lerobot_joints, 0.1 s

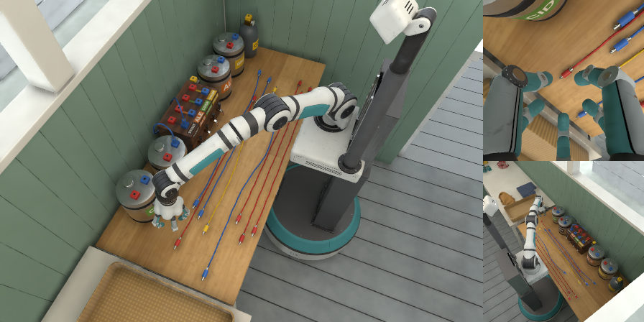R joints -55 59 49 0 64 -117, 496 619 182, 8 11 -99, -99 14 -6, 57, tips 0 -36 147, 35 -12 146, 21 29 147, -22 30 147, -35 -11 147. Torso joints 667. Base. Camera 65 958 1395, 20 -47 -86, -92 -38 0
{"j1.pos": -54.8, "j2.pos": 59.3, "j3.pos": 48.5, "j4.pos": 0.1, "j5.pos": 64.4, "j6.pos": -117.2, "grip.pos": 36, "thumb_x.pos": 0.0, "thumb_y.pos": -36.5, "thumb_z.pos": 146.7, "index_x.pos": 34.9, "index_y.pos": -11.6, "index_z.pos": 146.3, "middle_x.pos": 21.3, "middle_y.pos": 29.3, "middle_z.pos": 146.7, "ring_x.pos": -21.6, "ring_y.pos": 29.6, "ring_z.pos": 146.7, "little_x.pos": -34.7, "little_y.pos": -11.4, "little_z.pos": 147.0, "t1.pos": 666.8, "forward.pos": 0.0, "left.pos": 0.0, "turn_left.pos": 0.0}

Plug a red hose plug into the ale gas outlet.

{"j1.pos": -57.1, "j2.pos": 68.4, "j3.pos": 38.4, "j4.pos": 0.1, "j5.pos": 65.7, "j6.pos": -120.8, "grip.pos": 36, "thumb_x.pos": 0.0, "thumb_y.pos": -36.4, "thumb_z.pos": 146.7, "index_x.pos": 35.0, "index_y.pos": -11.6, "index_z.pos": 146.2, "middle_x.pos": 21.6, "middle_y.pos": 29.2, "middle_z.pos": 146.1, "ring_x.pos": -21.4, "ring_y.pos": 29.2, "ring_z.pos": 146.6, "little_x.pos": -34.4, "little_y.pos": -11.7, "little_z.pos": 147.0, "t1.pos": 666.8, "forward.pos": 0.0, "left.pos": -0.2, "turn_left.pos": 0.0}
